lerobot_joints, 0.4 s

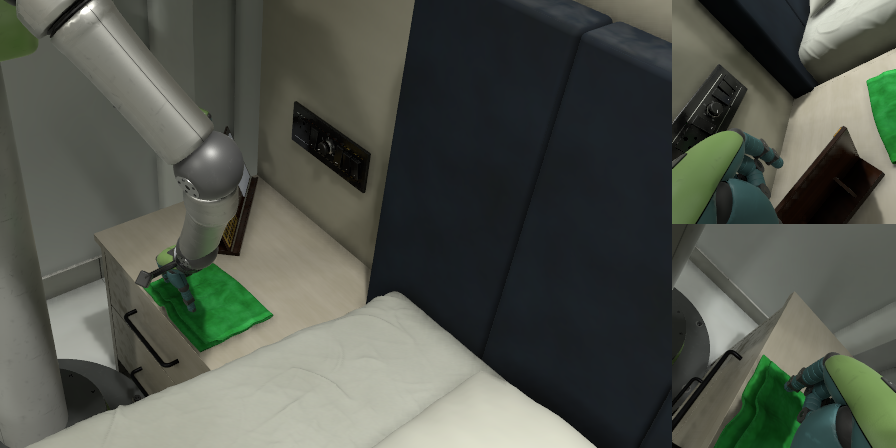R joints 31 37 -106 69 2 7 17, 285 -163 508, 16 1 -99, 3 100 1, 58, tips 15 -3 125, 15 95 127, 7 44 74, -10 40 66, -21 40 59. L joints 32 31 -77 77 63 -15 -27, 467 49 644, 14 -14 -98, -46 87 -19, 57, tips 15 3 125, 15 -95 126, 6 -43 74, -10 -41 66, -21 -39 59. Camera -282 -1161 1577, 56 56 -61, 76 -65 9
{"right_j1.pos": 30.9, "right_j2.pos": 37.0, "right_j3.pos": -106.5, "right_j4.pos": 69.5, "right_j5.pos": 1.9, "right_j6.pos": 7.2, "right_j7.pos": 17.2, "right_grip.pos": 60, "right_thumb_x.pos": 15.5, "right_thumb_y.pos": -3.3, "right_thumb_z.pos": 125.4, "right_index_x.pos": 15.2, "right_index_y.pos": 95.2, "right_index_z.pos": 126.8, "right_middle_x.pos": 6.5, "right_middle_y.pos": 43.6, "right_middle_z.pos": 73.9, "right_ring_x.pos": -10.2, "right_ring_y.pos": 40.0, "right_ring_z.pos": 65.9, "right_little_x.pos": -21.5, "right_little_y.pos": 39.6, "right_little_z.pos": 59.3, "left_j1.pos": 32.1, "left_j2.pos": 31.5, "left_j3.pos": -77.3, "left_j4.pos": 77.5, "left_j5.pos": 63.1, "left_j6.pos": -15.2, "left_j7.pos": -27.2, "left_grip.pos": 60, "left_thumb_x.pos": 14.8, "left_thumb_y.pos": 3.5, "left_thumb_z.pos": 125.4, "left_index_x.pos": 15.1, "left_index_y.pos": -94.5, "left_index_z.pos": 126.0, "left_middle_x.pos": 6.3, "left_middle_y.pos": -43.3, "left_middle_z.pos": 73.9, "left_ring_x.pos": -10.0, "left_ring_y.pos": -40.6, "left_ring_z.pos": 65.7, "left_little_x.pos": -21.4, "left_little_y.pos": -38.9, "left_little_z.pos": 58.9}

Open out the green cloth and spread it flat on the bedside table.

{"right_j1.pos": 30.9, "right_j2.pos": 38.9, "right_j3.pos": -107.3, "right_j4.pos": 68.6, "right_j5.pos": 1.6, "right_j6.pos": 9.9, "right_j7.pos": 17.1, "right_grip.pos": 55, "right_thumb_x.pos": 15.4, "right_thumb_y.pos": -0.2, "right_thumb_z.pos": 124.0, "right_index_x.pos": 15.3, "right_index_y.pos": 90.3, "right_index_z.pos": 125.2, "right_middle_x.pos": 6.0, "right_middle_y.pos": 43.7, "right_middle_z.pos": 74.5, "right_ring_x.pos": -9.7, "right_ring_y.pos": 40.1, "right_ring_z.pos": 66.6, "right_little_x.pos": -21.2, "right_little_y.pos": 39.8, "right_little_z.pos": 59.6, "left_j1.pos": 35.4, "left_j2.pos": 34.0, "left_j3.pos": -85.0, "left_j4.pos": 85.4, "left_j5.pos": 64.3, "left_j6.pos": -22.0, "left_j7.pos": -34.8, "left_grip.pos": 54, "left_thumb_x.pos": 15.1, "left_thumb_y.pos": -0.7, "left_thumb_z.pos": 124.7, "left_index_x.pos": 15.1, "left_index_y.pos": -90.5, "left_index_z.pos": 125.5, "left_middle_x.pos": 6.3, "left_middle_y.pos": -43.9, "left_middle_z.pos": 74.6, "left_ring_x.pos": -10.0, "left_ring_y.pos": -40.9, "left_ring_z.pos": 66.1, "left_little_x.pos": -21.2, "left_little_y.pos": -38.9, "left_little_z.pos": 59.1}
